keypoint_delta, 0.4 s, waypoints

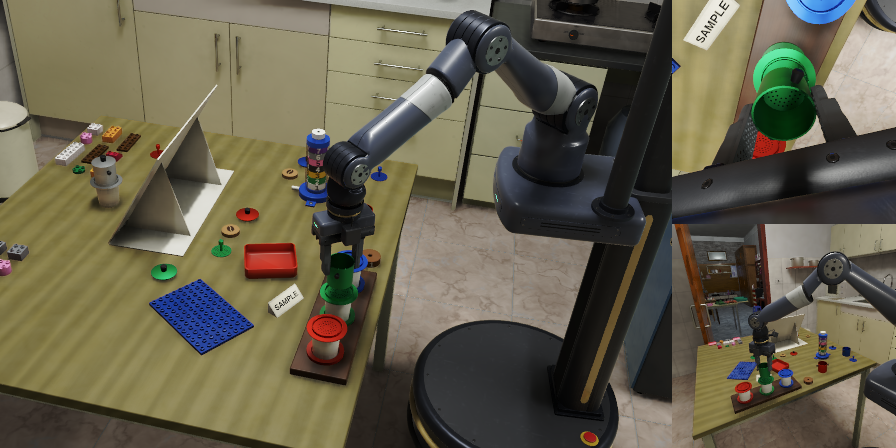R 57 881 1143, 0 100 0, 92 0 40, 53. Base. Camera 1813, 3 57 82, 100 -5 0

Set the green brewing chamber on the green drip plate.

R500514500505501502496501498 B500500500
